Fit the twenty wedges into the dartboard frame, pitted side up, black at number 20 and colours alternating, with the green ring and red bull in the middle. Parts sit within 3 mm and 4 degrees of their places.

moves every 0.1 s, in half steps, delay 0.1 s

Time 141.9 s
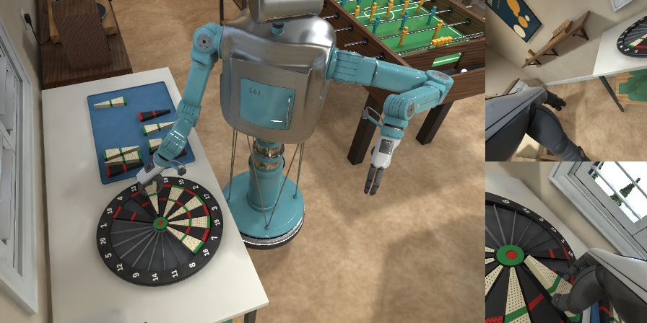C548 R432769455500600501407500464017t516524624i516568626m506545562e458744533 L609717435500600500532500595096t515512623i521394624m504394625e669686507

R500500500
hold
hold
hold
R500502500508500503500
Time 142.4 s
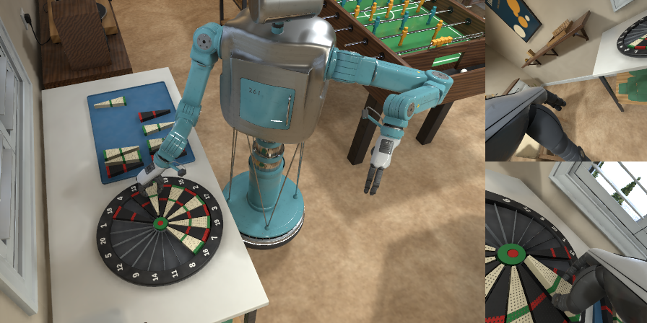C548 R432770455500600500407500464017t516524624i516568626m506545562e458744534 L609717436500600500532500595096t515512623i521394624m504394625e669686507

R501504498514500505500
R501512496514500505500
R501518496511498506500
R501518496
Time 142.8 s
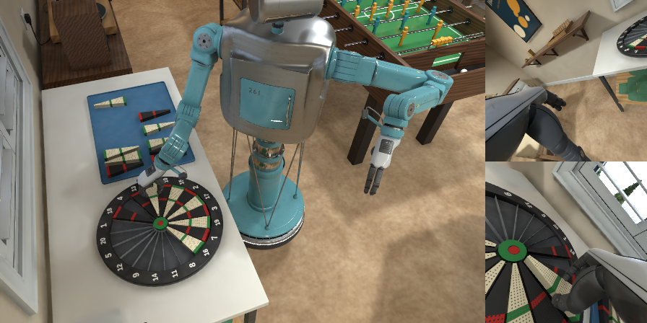C548 R432771455497600507407500464017t516524624i516568626m506545562e458743531 L609717435500600500532500595096t515512623i521394624m504394625e669686507

R502514497503500500500
R502508497
R501502498500500500500
hold
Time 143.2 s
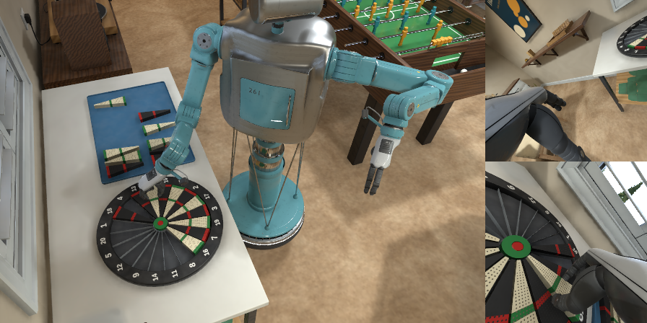C548 R432773454496599510407500464017t516524624i516568626m506545562e459743530 L609717436500600500532500595096t515512623i521394624m504394625e669686507

hold
hold
R500504500t500504499i500496499
Rt500499500i500499500
Ri500501500
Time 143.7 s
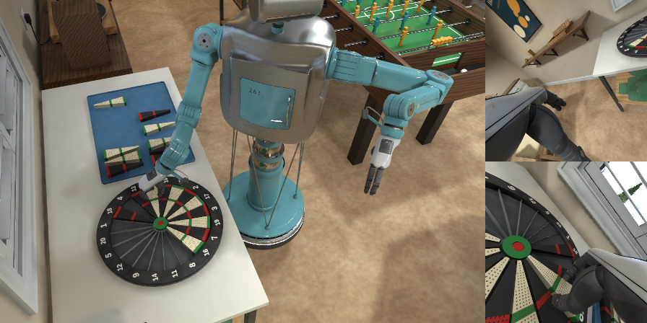C548 R432774454496599510407500463018t516524624i515568625m506545562e459743530 L609717436500600500532500595096t515512623i521394624m504394625e669686507

Rt500499500i500502500
Rt500499500i500503500
R500502500t500499500
R499488502i500503501
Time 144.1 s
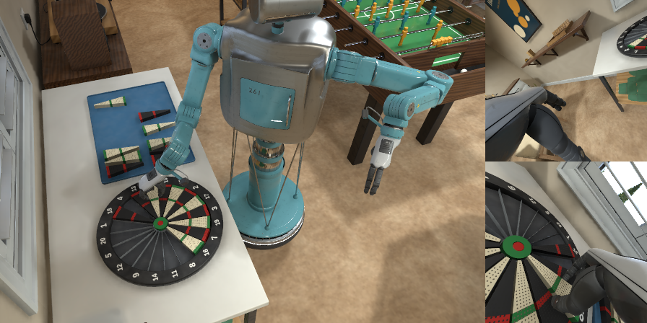C548 R432774454496599510407500463020t516522624i515569625m506545562e459743530 L609717436500600500532500595096t515512623i521394624m504394625e669686507

R497472508500502500500i500503501
R481460536500512500500i500502500m500499503
R463460570500524500500m500498507
R447476602498534499500m500499509
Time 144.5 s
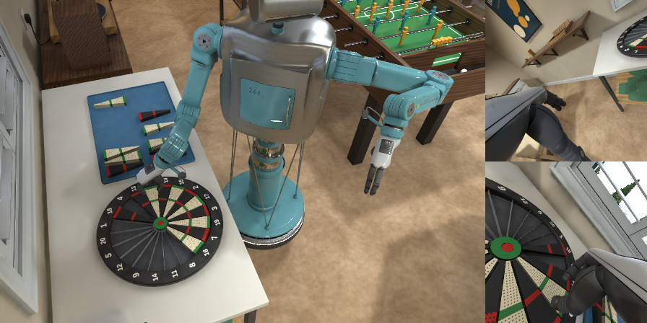C548 R430768459497599510405500469022t515521624i515572626m506544564e458743531 L609717435500600500532500595096t515512623i521394624m504394625e669686507

R438492618498540499500
R433500627498542499500m500500505e482510581
R435500629497544500500m500500502e486506584
R435500629499544502500m500500502
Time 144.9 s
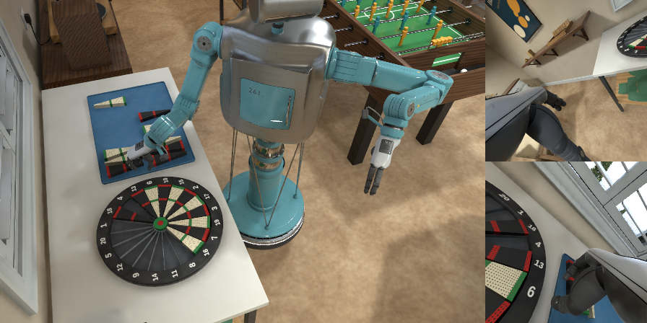C548 R417766484500600508400501496022t515521624i515573626m506543573e455745545 L609717436500600500532500595096t515512623i521394624m504394625e669686507

R435500629499544502500
R434500630499544502500
R434500630499544502500
R432500629499544502500
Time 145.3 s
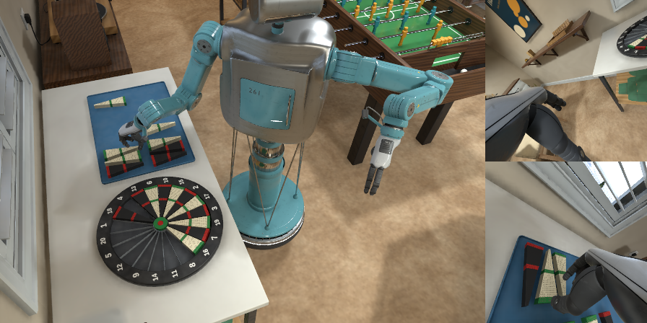C548 R404765511502600506404500528022t515521624i515573626m507543574e455746561 L609717436500600500532500595096t515512623i521394624m504394625e669686507

R433500627499542502500
R435502629499542502500e499488549
R434502630499544502500e495488544
R434500630499544502500e492488534
